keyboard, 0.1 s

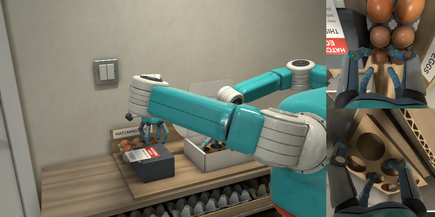R 198 485 980, -9 98 20, -93 -1 -37, 126, tips 0 -88 115, 20 0 123, 0 92 112, -20 0 123. L -48 443 988, 1 100 1, -92 0 40, 52, tips 0 32 123, 33 0 123, 0 -33 123, -33 0 123. Camera 1387, -1 31 95, 100 3 0

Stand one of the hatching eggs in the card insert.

L> f3
